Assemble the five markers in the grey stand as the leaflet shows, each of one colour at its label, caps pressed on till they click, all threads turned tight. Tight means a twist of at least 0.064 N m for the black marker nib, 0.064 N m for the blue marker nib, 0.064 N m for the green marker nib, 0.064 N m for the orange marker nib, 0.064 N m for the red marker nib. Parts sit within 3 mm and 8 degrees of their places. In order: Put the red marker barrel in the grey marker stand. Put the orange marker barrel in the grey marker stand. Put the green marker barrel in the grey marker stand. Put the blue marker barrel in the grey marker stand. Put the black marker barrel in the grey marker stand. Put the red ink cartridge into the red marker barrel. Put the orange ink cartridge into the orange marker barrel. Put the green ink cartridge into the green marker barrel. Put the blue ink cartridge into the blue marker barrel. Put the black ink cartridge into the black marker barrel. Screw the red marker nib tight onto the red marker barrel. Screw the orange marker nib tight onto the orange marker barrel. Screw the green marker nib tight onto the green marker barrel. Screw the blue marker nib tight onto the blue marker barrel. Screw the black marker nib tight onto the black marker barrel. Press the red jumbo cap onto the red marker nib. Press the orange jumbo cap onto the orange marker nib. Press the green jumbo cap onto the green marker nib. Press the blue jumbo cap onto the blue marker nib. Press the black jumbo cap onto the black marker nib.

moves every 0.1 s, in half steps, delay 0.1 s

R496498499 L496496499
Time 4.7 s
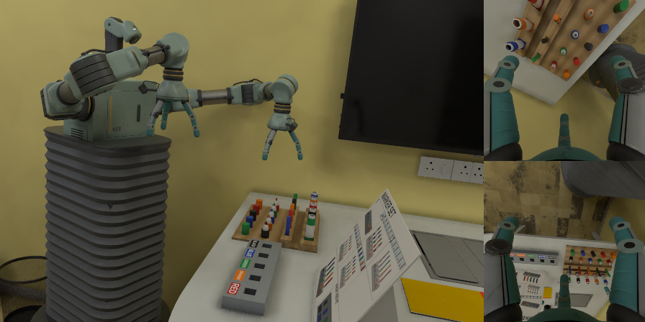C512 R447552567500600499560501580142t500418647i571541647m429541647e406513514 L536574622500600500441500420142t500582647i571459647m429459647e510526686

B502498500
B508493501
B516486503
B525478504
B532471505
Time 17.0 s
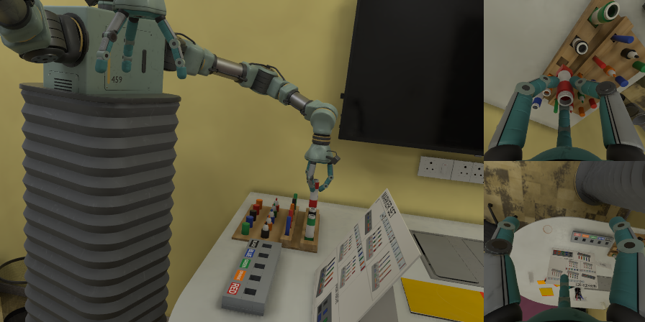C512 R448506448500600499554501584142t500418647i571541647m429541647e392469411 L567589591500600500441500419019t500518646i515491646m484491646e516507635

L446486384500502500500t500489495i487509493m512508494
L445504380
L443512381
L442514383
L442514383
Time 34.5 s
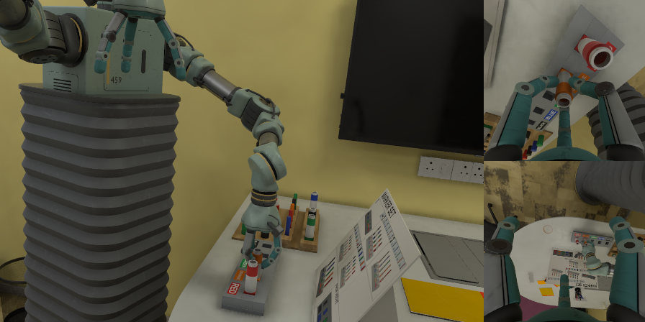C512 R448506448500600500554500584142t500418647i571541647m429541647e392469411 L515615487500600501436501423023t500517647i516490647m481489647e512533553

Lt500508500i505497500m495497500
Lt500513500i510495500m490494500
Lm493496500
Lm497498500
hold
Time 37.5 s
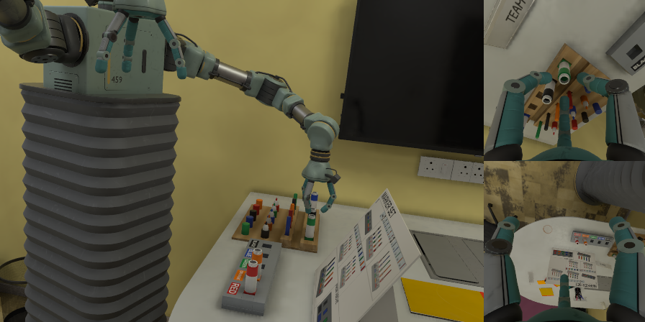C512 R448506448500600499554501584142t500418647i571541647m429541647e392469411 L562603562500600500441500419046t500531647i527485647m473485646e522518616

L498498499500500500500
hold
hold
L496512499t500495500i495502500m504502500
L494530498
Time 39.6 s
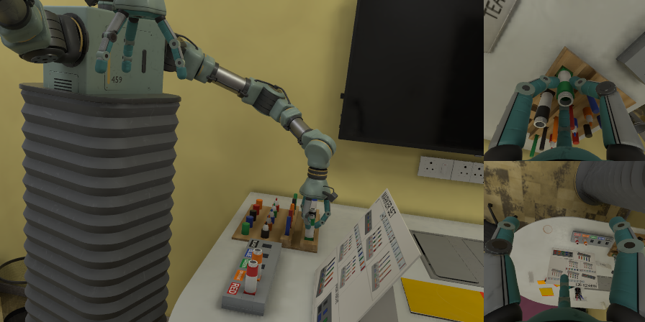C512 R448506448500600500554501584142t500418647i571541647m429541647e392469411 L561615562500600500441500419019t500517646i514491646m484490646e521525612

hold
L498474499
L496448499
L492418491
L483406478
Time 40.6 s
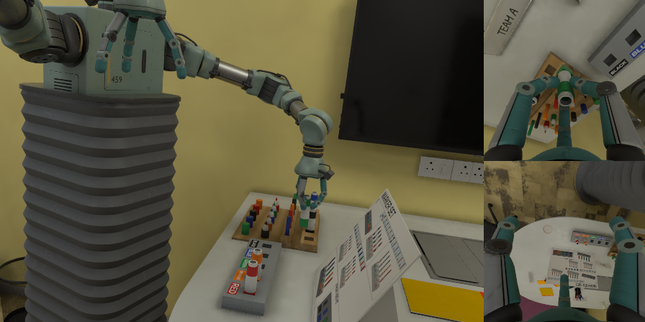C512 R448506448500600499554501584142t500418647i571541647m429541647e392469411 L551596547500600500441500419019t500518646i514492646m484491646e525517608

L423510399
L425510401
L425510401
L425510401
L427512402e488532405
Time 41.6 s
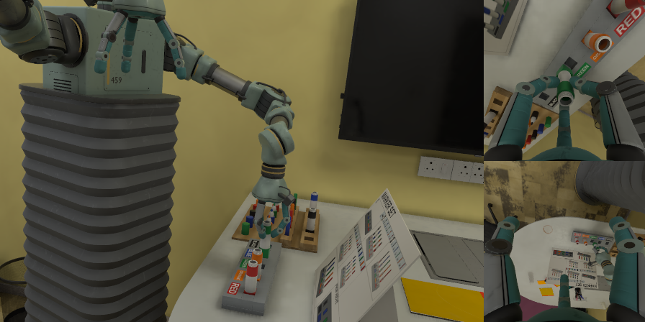C512 R448506448500600500554500584142t500418647i571541647m429541647e392469411 L520605505500600500441500419019t500518646i514492646m484491646e521529573

L493508496
hold
hold
hold
hold
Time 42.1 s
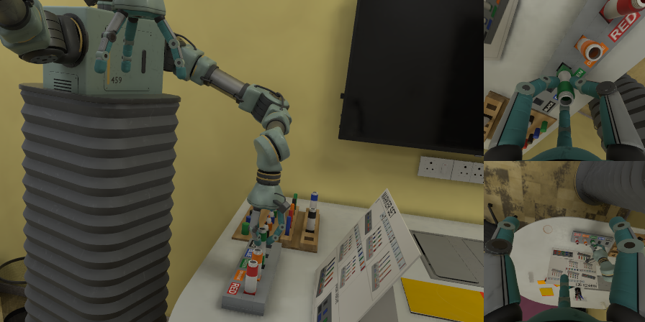C512 R448506448500600500554500584142t500418647i571541647m429541647e392469411 L519607503500600500441500419019t500518646i514492646m484491646e520530572

hold
L501498504t500488494i489510494m512508494
hold
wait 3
L501500504498498499500
L500504506496496501500
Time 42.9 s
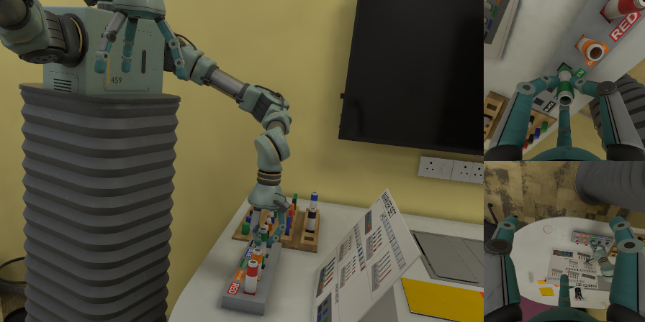C512 R448506448500600500554500584142t500418647i571541647m429541647e392469411 L519607504500600500441500419019t500518646i515492646m484491646e520530572

L500508506
L499510504496498499500
L499510502498500499500
L498510501
L498510501
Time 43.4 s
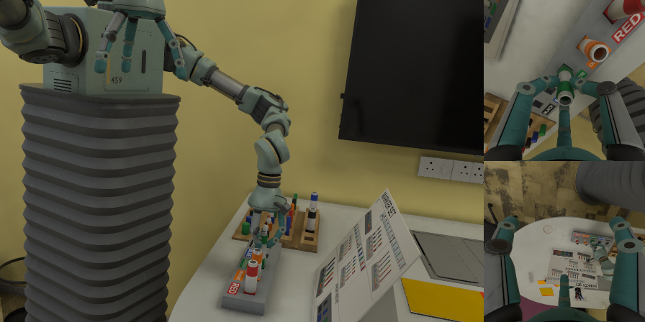C512 R448506448500600500554501584142t500418647i571541647m429541647e392469411 L519609504500600498442498418019t500518646i515492646m484491646e520532574

L498512501
L499512502
L499510502
L499510504
L499510504
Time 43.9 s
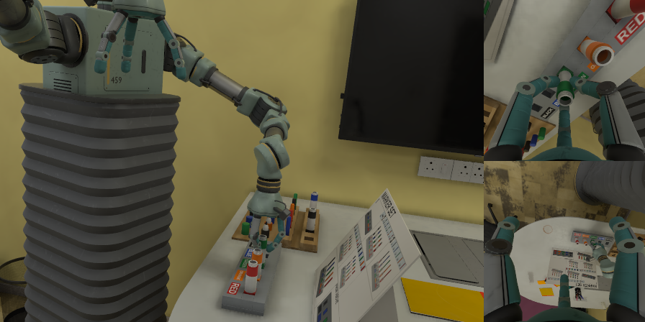C512 R448506448500600500554500584142t500418647i571541647m429541647e392469411 L519613504500600498442498418019t500518646i515492646m484491646e519534573

L497510503i488509493m511509494
L498504501
hold
hold
Lt500489495i490508494m509508495
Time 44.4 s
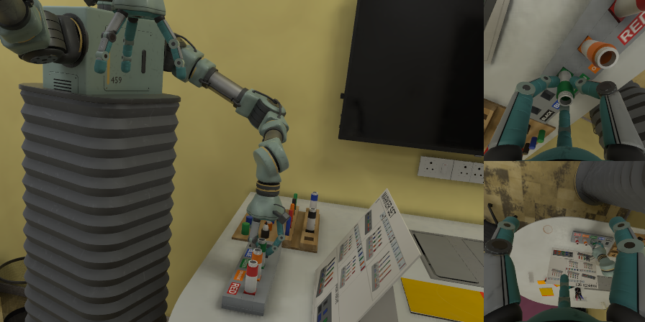C512 R448506448500600500554500584142t500418647i571541647m429541647e392469411 L519614504500600498442498418020t500518646i515492646m484491646e518534573

Lt500495498i496503498m504503498
Lt500501500i501500500m500499500
Lt500502500i502499500m498499500
Lt500503500i503499500m497499500
Lt500504500i503498500m496498500
Lt500510500i510494500m491495500
Lm493495500
hold
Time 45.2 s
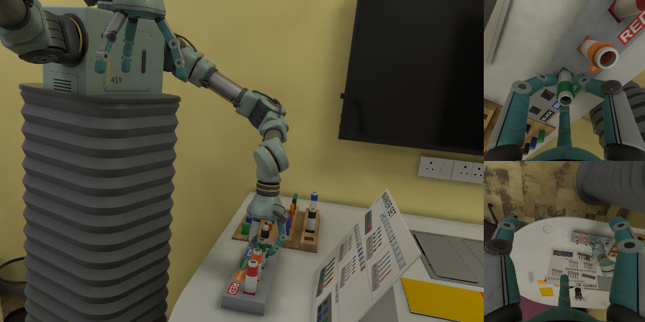C512 R448506448500600500554500584142t500418647i571541647m429541647e392469411 L519614504500600498442498418039t500528647i523487647m476486646e518534573

hold
Lt500501500m499499501
L499478502
L499454504
L504422509
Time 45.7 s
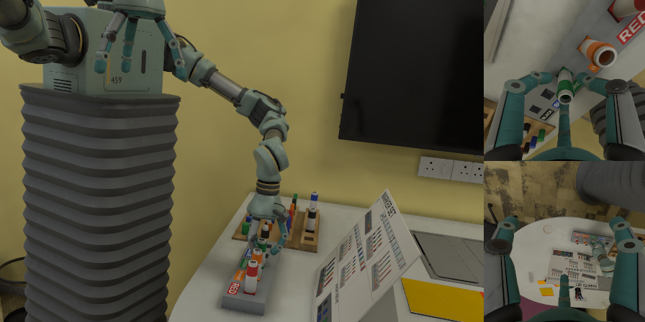C512 R448506448500600500554500584142t500418647i571541647m429541647e392469411 L519611504500600498442498418045t500531647i527485647m473484647e520532573

L508402521
L523406550
L534428583e523456580
L545460611502500501500e515472600
L550482621
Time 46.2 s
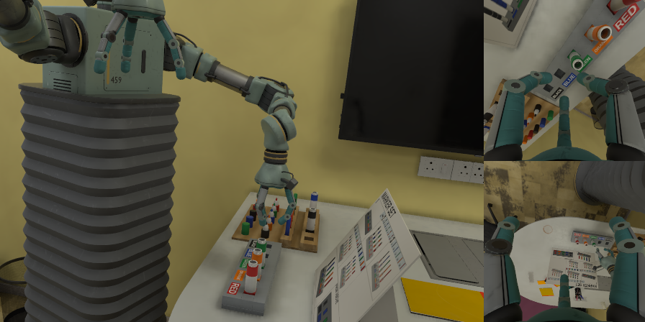C512 R448506448500600500554500584142t500418647i571541647m429541647e392469411 L525594517500600498442498418046t500531647i527485647m473484647e525521588

L554498624
L554502622
L552502621
L552502621
L552502621
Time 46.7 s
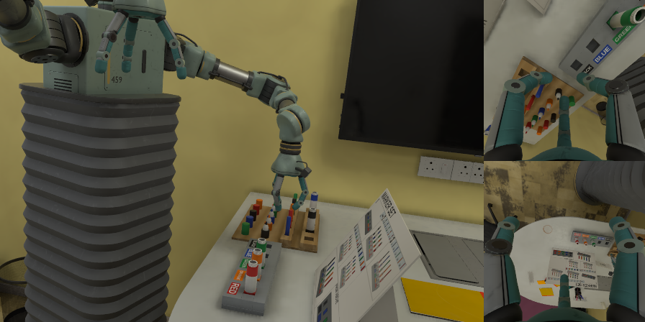C512 R448506448500600500554501584142t500418647i571541647m429541647e392469411 L538594545500600498442498418046t500531647i527485647m473484647e524517613

L552502621502502501500
L552502621
L550504621
L553504619
L553502619
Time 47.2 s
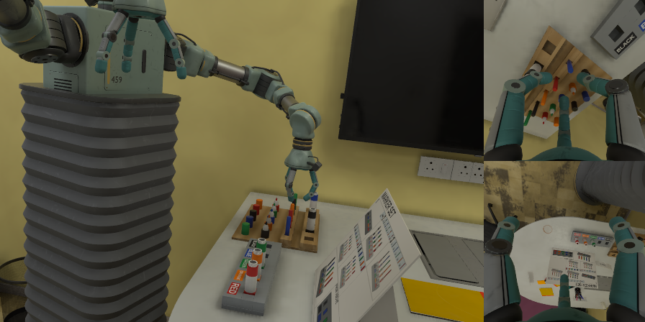C512 R448506448500600500554501584142t500418647i571541647m429541647e392469411 L550596573500600499442499419046t500531647i527485647m473484647e517513631

L553500619501500498500
L550500621
L550502621502500499500
L550502621
L553502619
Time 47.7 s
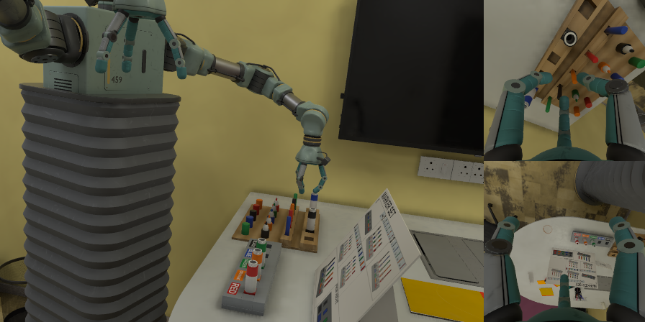C512 R448506448500600499554501584142t500418647i571541647m429541647e392469411 L563597601500600499441499419046t500531647i527485647m473484647e512510641

L553502619
L549506612
L543512602
L532520578
L520526552502502499500
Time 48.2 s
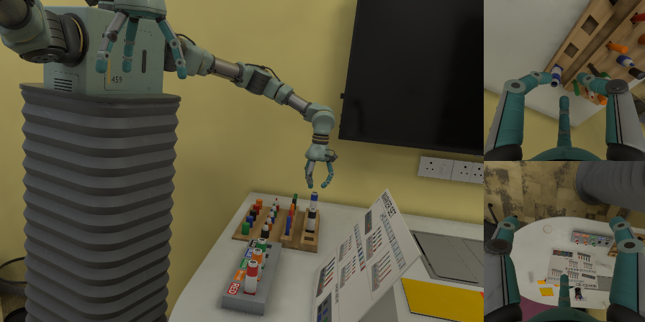C512 R448506448500600499554501584142t500418647i571541647m429541647e392469411 L575599625500600499442499419046t500531647i527485647m473484647e512512641

L509522526
hold
L498500501
hold
hold
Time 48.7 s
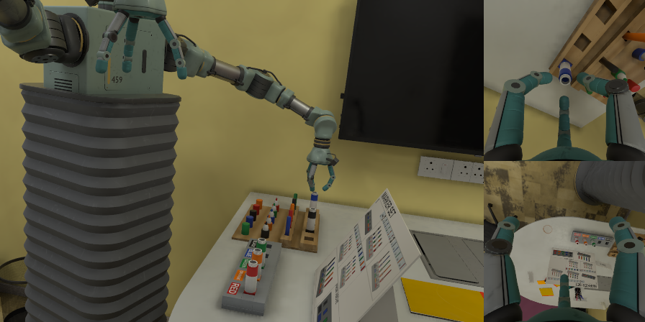C512 R448506448500600499554501584142t500418647i571541647m429541647e392469411 L576603629500600500441500419046t500531647i527485647m473484647e512514639

hold
hold
L497496497
L495494494
hold
hold
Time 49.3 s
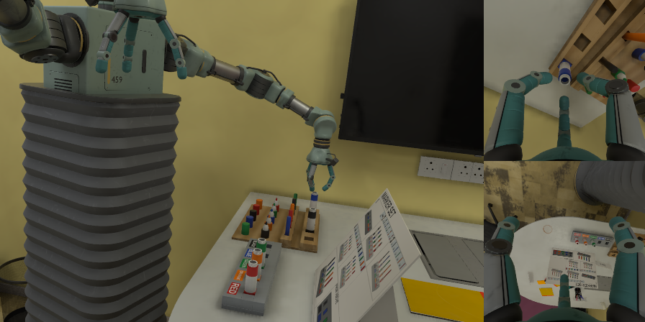C512 R448506448500600499554501584142t500418647i571541647m429541647e392469411 L576602628500600500441501419046t500531647i527485647m473484647e512514640

hold
L496514499t500497500i498501500m503502500
L496532501t500495500i495502500m505503500
L496550501t500495500
L498552499t500495500i495502500m505503500
L496546499t500495500i496503500m505503500
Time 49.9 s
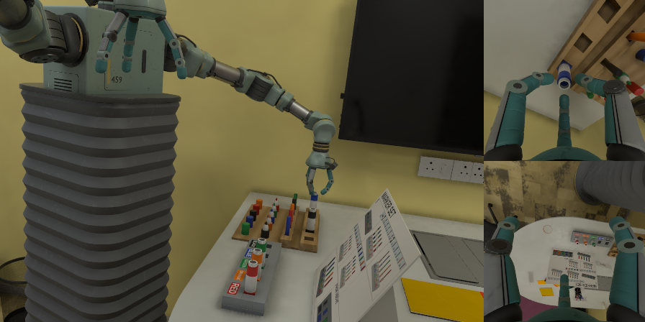C512 R448506448500600499554501584142t500418647i571541647m429541647e392469411 L576609629500600500441500419036t500526647i523487647m478487647e513519636

L496532499t500495500i496503500m505503500
L496516499t500495500i496503500m505503500
L496504499t500495500i495503500m505503500
Lt500495500i495502500m505503500
Lt500499500i495503500m501501499
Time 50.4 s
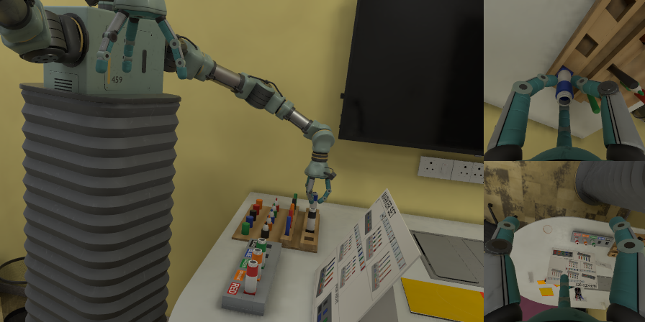C512 R448506448500600499554501584142t500418647i571541647m429541647e392469411 L576615629500600500441500419023t500519647i517490647m484490647e514522633

Lt500494497i493504496m508505495
L498492499t500488494i485509491m516509490
L498474499t500483491i480512487m522512487
L497448497i481511488m520512488
L492418491
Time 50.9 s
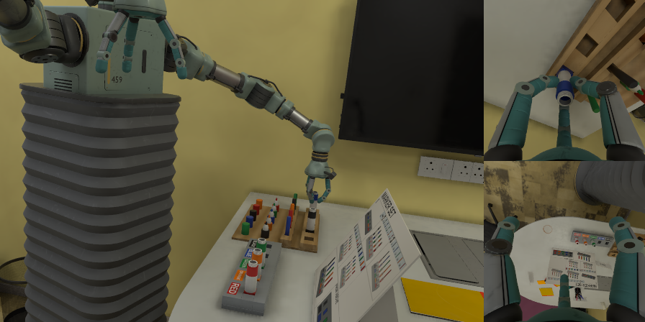C512 R448506448500600499554501584142t500418647i571541647m429541647e392469411 L576613629500600500441500419019t500518646i515491646m486491646e513519635

L485402479
L472406452
L458426421
L449452398
L444472390
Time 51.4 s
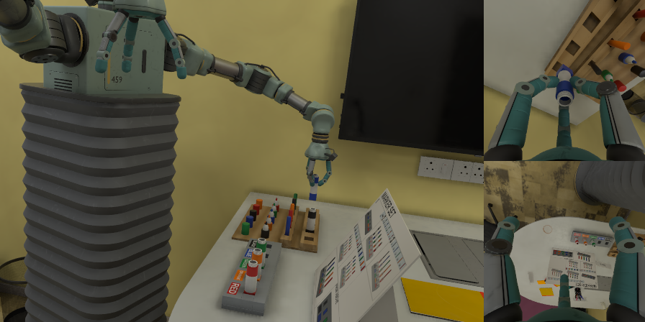C512 R448506448500600499554501584142t500418647i571541647m429541647e392469411 L571595618501600500441501419019t500518646i515491646m486491646e510508644

L444486386
L442492385
L442494385m518513489
L441492387
L443492388
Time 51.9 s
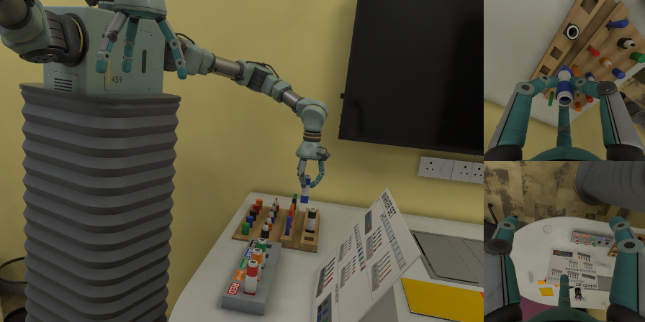C512 R448506448500600499554501584142t500418647i571541647m429541647e392469411 L558592592500600501441501419019t500518646i515491646m486491646e513509640

L444492386498500501500
L444492386
L442492385
L441492387
L441492387
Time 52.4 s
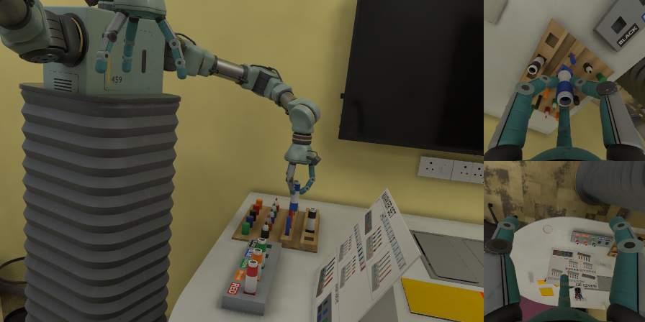C512 R448506448500600499554501584142t500418647i571541647m429541647e392469411 L545591566500600500441500419019t500518646i515491646m486491646e519513627

L443492388i483512489m518513489
L443492388
L443494388
L443498388
L443510390
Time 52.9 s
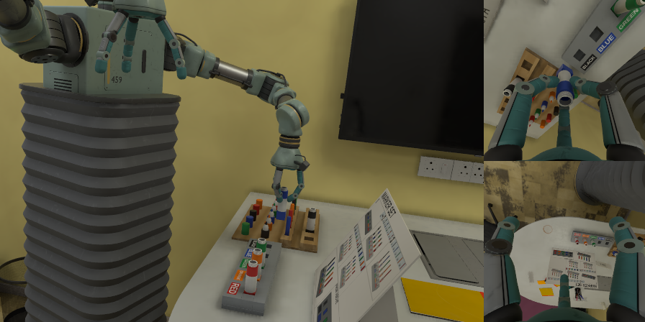C512 R448506448500600499554501584142t500418647i571541647m429541647e392469411 L532590540500600500441500419019t500518646i515491646m486491646e525517606

L447526397
L458552421
L471570448
L486570475
L494558492
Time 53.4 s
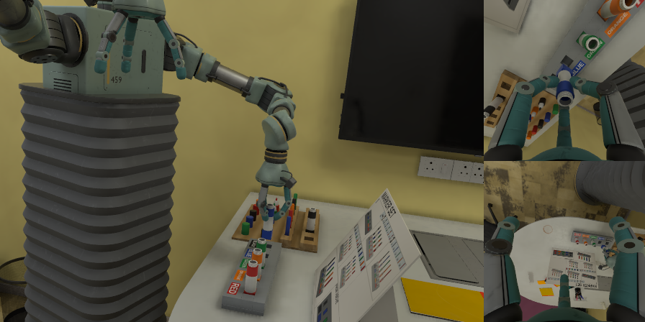C512 R448506448500600500554500584142t500418647i571541647m429541647e392469411 L523601521500600500441500419019t500518646i515492646m486491646e524526589

L499532502
L499512504
L499500502
Lm517514489
hold
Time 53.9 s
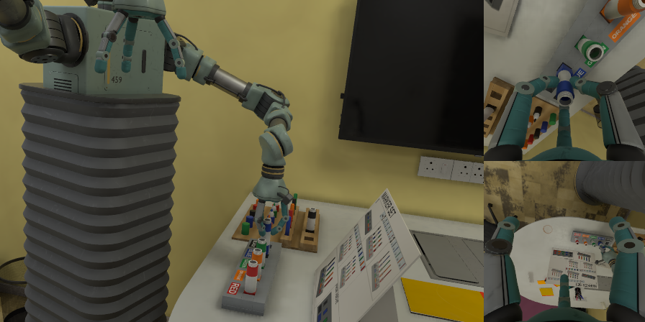C512 R448506448500600500554501584142t500418647i571541647m429541647e392469411 L523607520500600500441500419019t500518646i515492646m486491646e523529588

hold
hold
L499496504
hold
L501496504
